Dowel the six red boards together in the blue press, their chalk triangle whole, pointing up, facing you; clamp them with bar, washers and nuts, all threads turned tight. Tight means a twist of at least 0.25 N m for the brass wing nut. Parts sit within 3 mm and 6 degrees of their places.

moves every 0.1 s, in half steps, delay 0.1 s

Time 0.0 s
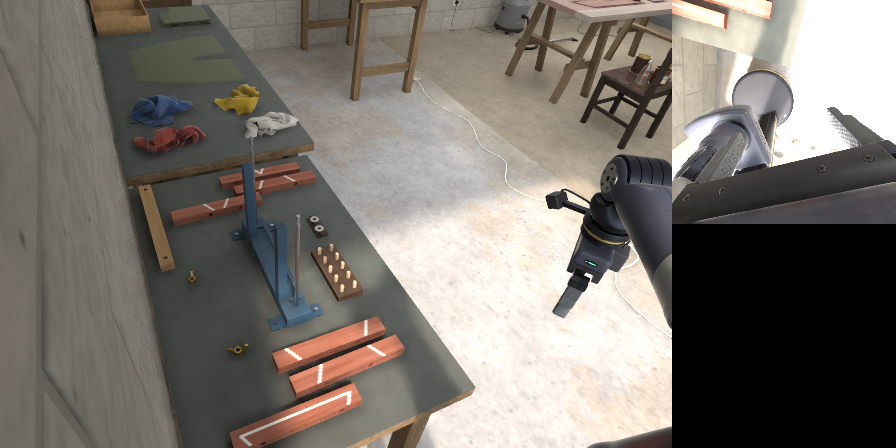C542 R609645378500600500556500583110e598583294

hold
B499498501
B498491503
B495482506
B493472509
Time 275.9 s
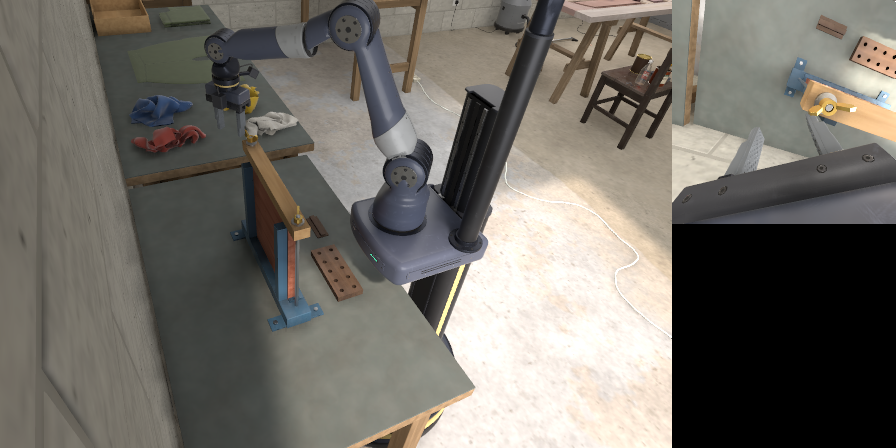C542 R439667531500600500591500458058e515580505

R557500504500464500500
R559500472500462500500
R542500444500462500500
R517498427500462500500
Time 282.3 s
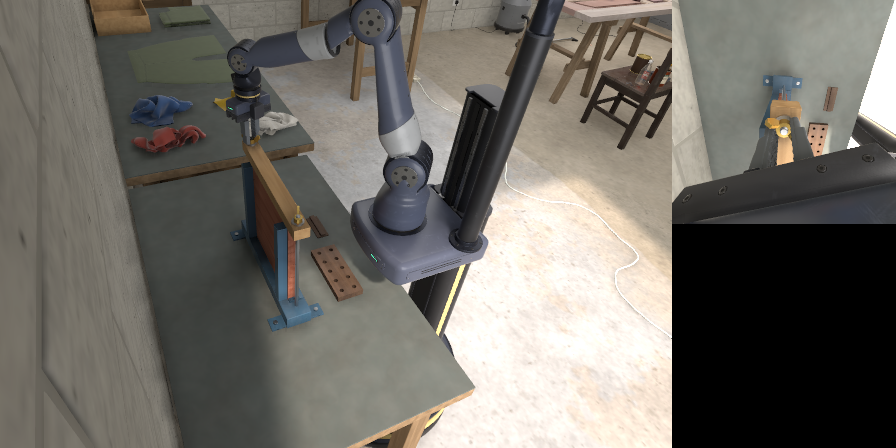C542 R452670523500600500582500557019e526575500

R500500500502598501500
R500500500499592502500
R500500500499558502500
hold
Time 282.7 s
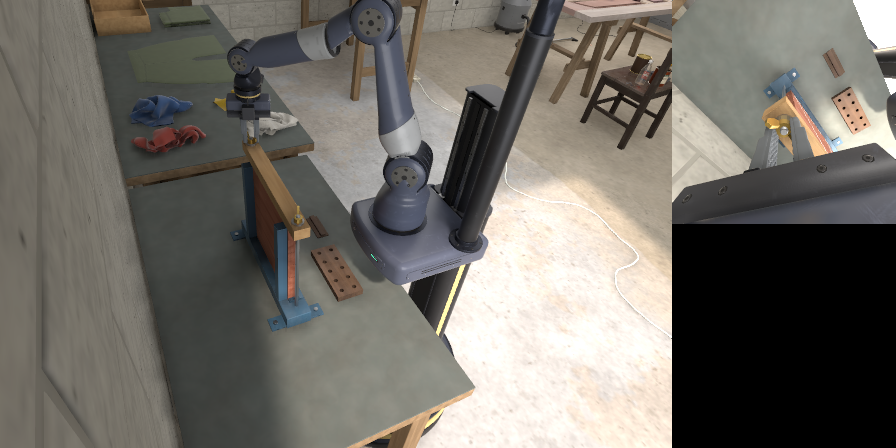C542 R452670523500600500600500502019e526575500

R500500500500506500500
hold
R500500500500506500500
R500500500500518500500
R500500500500530500500
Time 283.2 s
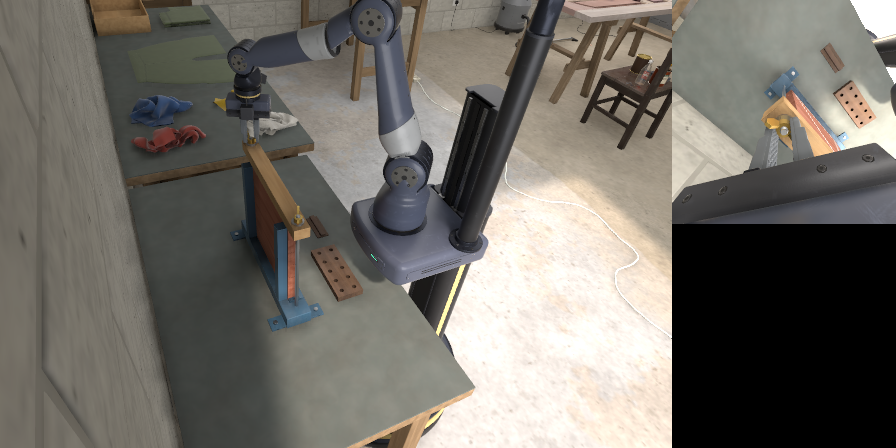C542 R452670523500600500600500498019e526575500

R500500500500536500500
R500500500500536500500
R500500500500536500500
R500500500500536500500
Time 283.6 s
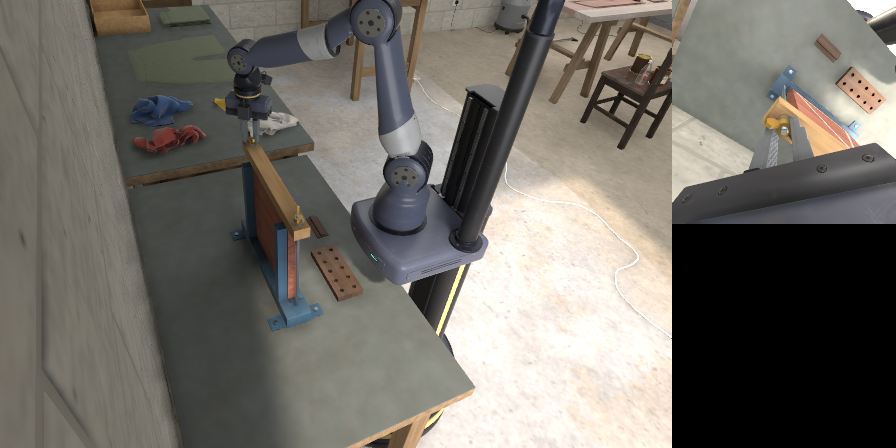C542 R452670523500600500597500475019e526575500

R500500500502536501500
R500500500502538501500
R500500500500538500500
R500500500500538500500
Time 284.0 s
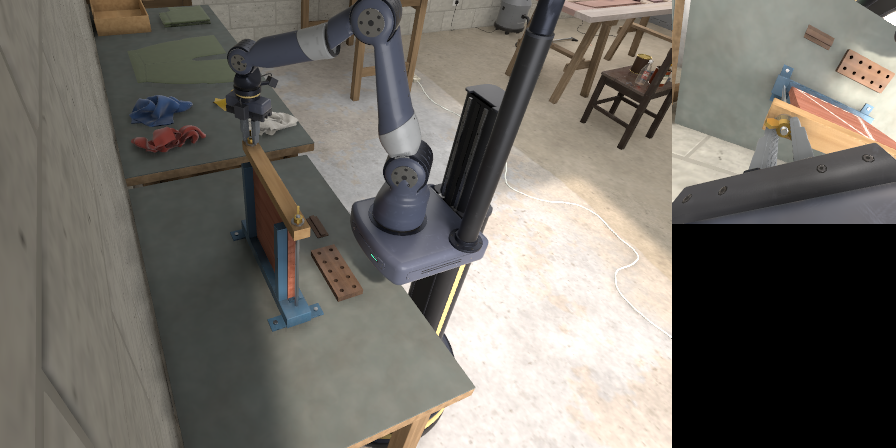C542 R452670523500600500588500452019e526575500

R500500500502538501500
R500500500502538501500
R500500500500536500500
R500500500500538500500
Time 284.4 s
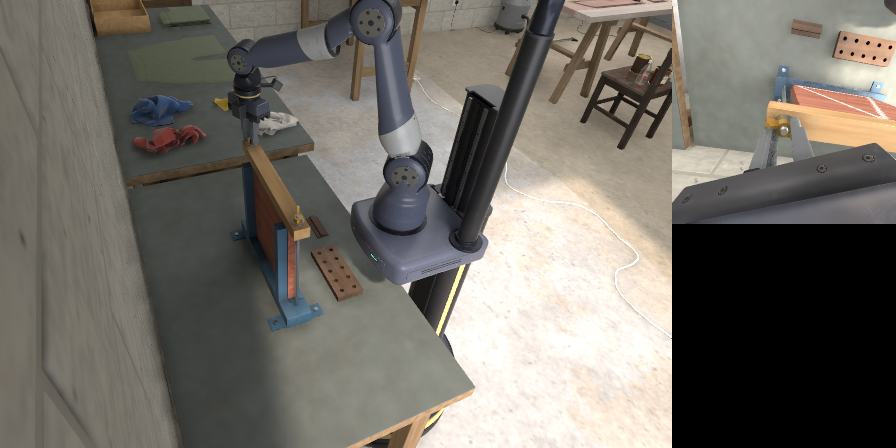C542 R452670523500600500573500432019e526575500

R500500500500540500500
R500500500500494500500
hold
hold
